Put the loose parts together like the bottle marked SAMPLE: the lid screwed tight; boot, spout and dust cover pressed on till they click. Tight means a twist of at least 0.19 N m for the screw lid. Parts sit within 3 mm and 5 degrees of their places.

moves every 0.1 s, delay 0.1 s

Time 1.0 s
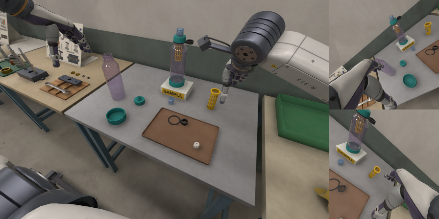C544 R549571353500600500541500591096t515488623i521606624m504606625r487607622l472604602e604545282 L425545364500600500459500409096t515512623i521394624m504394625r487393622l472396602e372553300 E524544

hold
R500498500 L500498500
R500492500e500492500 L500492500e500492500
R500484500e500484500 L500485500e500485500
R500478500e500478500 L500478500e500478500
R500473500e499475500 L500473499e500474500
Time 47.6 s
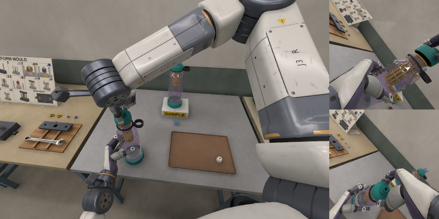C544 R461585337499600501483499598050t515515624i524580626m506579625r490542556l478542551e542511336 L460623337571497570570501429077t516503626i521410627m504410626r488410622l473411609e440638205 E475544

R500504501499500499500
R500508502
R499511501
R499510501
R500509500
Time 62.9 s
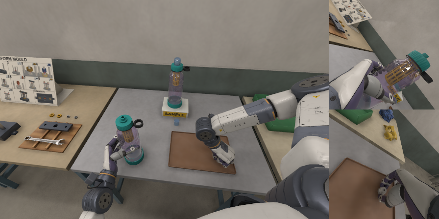C544 R561653331500600500594500465018t515529625i524562626m506562626r490540566l478539560e600558328 L460623337571497570570502429078t516503626i521410627m504411625r488411622l473411609e439638205 E475544

Rt501510497i499495498m500495498r500500499l501500499
Rt502519494i499492497m500492496r500500497l501500497
Rt502523492i498489496m499490495
Rr500500497l501500497
Ri498488496m499489495r500500497
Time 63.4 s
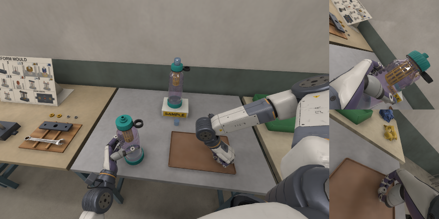C544 R561653331500600500594500465015t515531624i524561625m506561625r490540563l479539557e600558328 L460623337571497570570502429078t516503626i521410627m504411625r488411622l473411609e439638205 E475544

Rm500490496r500500497l500500498
R499494501500499500500r500500497l500500498
R499483500500497500500
R491472501500494500500r500501497l500501498
R479464501500491500500
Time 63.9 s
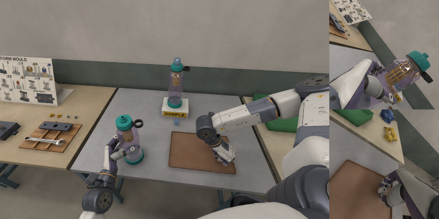C544 R560646331500600500595500469015t515531624i524561625m506561625r490540559l479540553e602556327 L460623337571497570570502429078t516503626i521410627m504411625r488411622l473411609e439638205 E475544

R467460503500490500500
R462460503500490499500r499501499l500501498
R459461503500490499500
R459462502500490500500
R459462503500490500500r500501499l500501500e464477519
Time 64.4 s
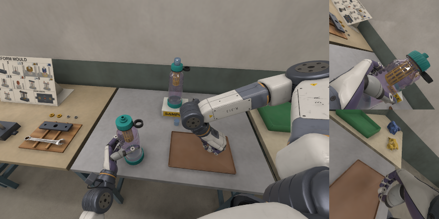C544 R541625332500600500599500487015t515531624i524561625m506561625r490541557l478541551e590550335 L460623337571497570570502429078t516503626i521410627m504411625r488411622l473411609e439638205 E475544

R459462503500490500500e457462517
R460462503500490500500e456454512
R460462503500490500500e458455507
R460462502499490500500e459459502
R460462503499490500500e459459497
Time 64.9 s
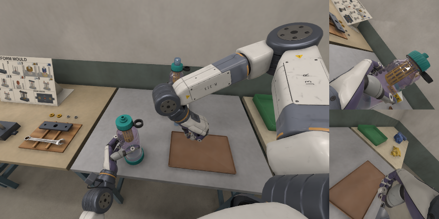C544 R520605333500600501600500505015t515531624i524561625m506561625r490542556l478542551e568528341 L460623337571497570570502429078t516503626i521410627m504411625r488411622l473411609e439638205 E475544

R459462503500490500500e460456491
R460462503500490500500e462459488
R460463502500490500500e464463485
R459464503500490500500e465467483
R455469503500489500500e462470481
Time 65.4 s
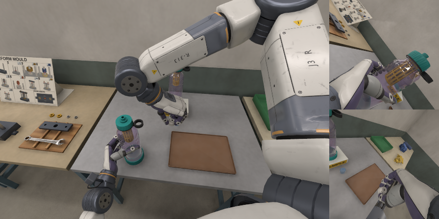C544 R499586334501600501597499523015t515531624i524561625m506561625r490542556l478542551e548508334 L460623337571497570570502429078t516503626i521410627m504411625r488411622l473411609e439638205 E475544

R451475503500489500500e458477482
R448484504500489500500e456489487
R446492504500490500500e455500492
R447499504500490501500e457507494
R450503504500490501500e459510493
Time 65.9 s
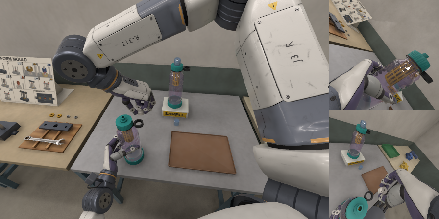C544 R472578336501600500591499541015t515531624i524561625m506561625r490542556l478542551e525503328 L460623337571497570570502429078t516503626i521410627m504411625r488411622l473411609e439638205 E475544

R461507503500492501500
R477512502500494501500
R491513502500496501500
hold
hold
